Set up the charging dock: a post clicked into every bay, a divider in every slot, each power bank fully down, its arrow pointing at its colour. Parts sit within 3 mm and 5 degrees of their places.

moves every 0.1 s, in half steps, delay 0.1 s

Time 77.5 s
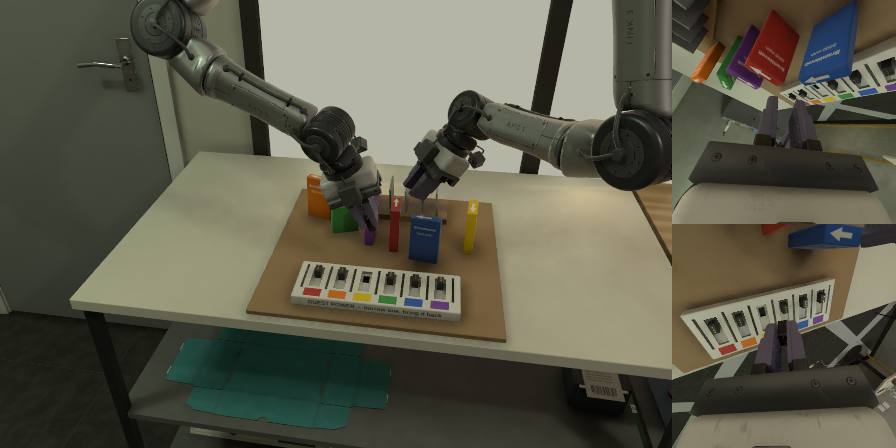C533 R515641465534594500594466491011e431563496 L537637489448585499536521409018e601581420

R493544482501508545500 L538520583525442466500
R496532491500506529500 L538522583521442466500
R498520500499504516500 L538522585517440465500
R500510502 L536524583513440466500
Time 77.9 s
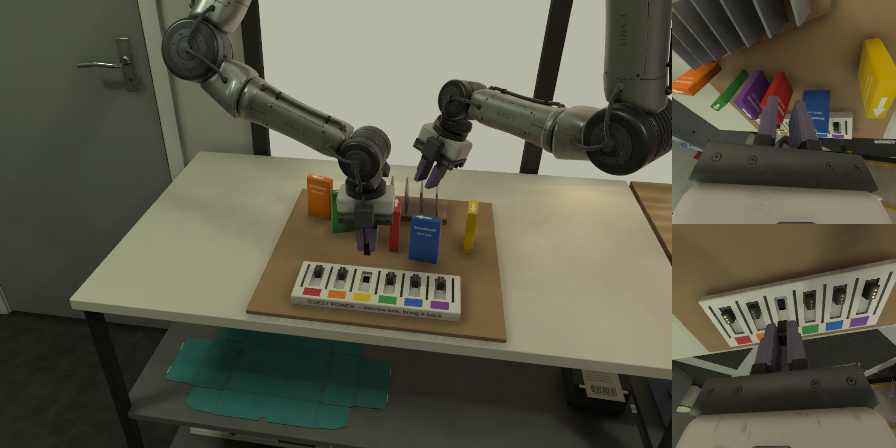C533 R514650461503600500599497484011e443570490 L546641507471596499574522436018e606585441

L535528579511442467500
L531530568506448471500
L522530551502462478500
L514528531500478488500
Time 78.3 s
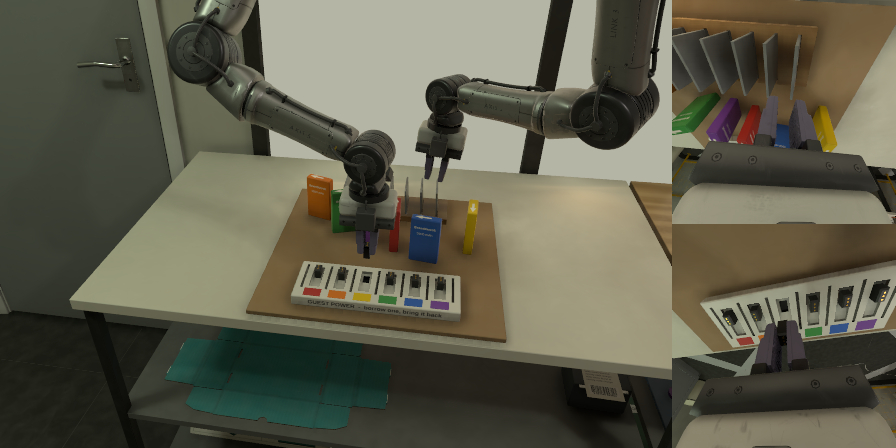C533 R514651461500600500599500483011e445571489 L553647523494600500596505473018e608584462

L505520513
L502510502
L502502500502500500500
hold
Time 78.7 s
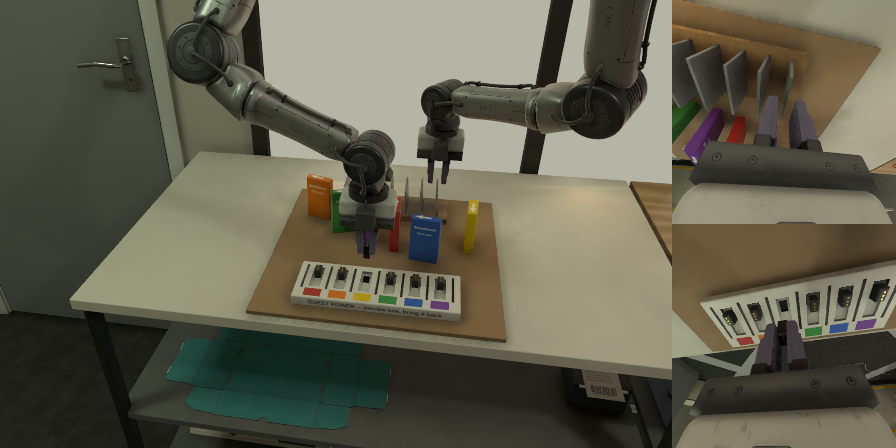C533 R514651461500600500599500483011e445571489 L555651527500600500599500483018e607583468

hold
hold
R498522500 L502504500
R498546498 L504508499
